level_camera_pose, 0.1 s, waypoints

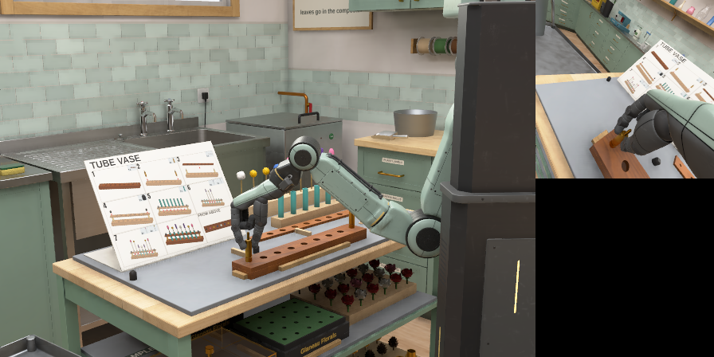R -54 498 1521, -7 100 -2, -94 -6 35, 0, tips 8 46 149, 33 64 149, 8 54 84, -14 51 75. Base. Camera 592, 0 22 98, 100 1 0
R487625630493600498406494535000t500500500i500500500m500500500r500500500 B500500500

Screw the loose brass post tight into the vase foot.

R486625630493600499406494535001t511508499i496491497m500500499
